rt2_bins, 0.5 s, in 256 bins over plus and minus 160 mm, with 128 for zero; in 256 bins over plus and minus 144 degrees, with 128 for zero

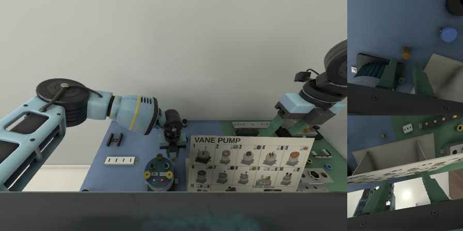R 324 -330 321, 0 0 -100, -1 -100 0, 60. L 373 3 70, -12 -1 -99, 6 -100 0, 30. Base. Head 0 46. Camera 94 0 622, 70 0 -72, 0 -100 0

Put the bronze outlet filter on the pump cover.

0 128 128 128 128 128 128 115 128 128 124 128 128 128 185 128 128 128 128 128
